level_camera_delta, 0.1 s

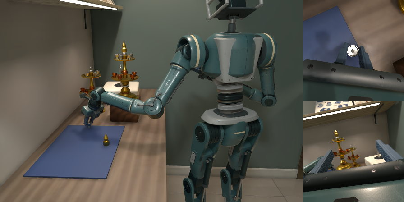R 232 272 1528, -91 -38 17, 18 -1 98, 110. L -343 541 1280, -37 87 33, 67 0 75, 28. Base. Camera 577, 0 31 95, 100 0 0

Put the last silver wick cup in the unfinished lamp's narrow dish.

R500500500 L499483503500500500494 B500500500
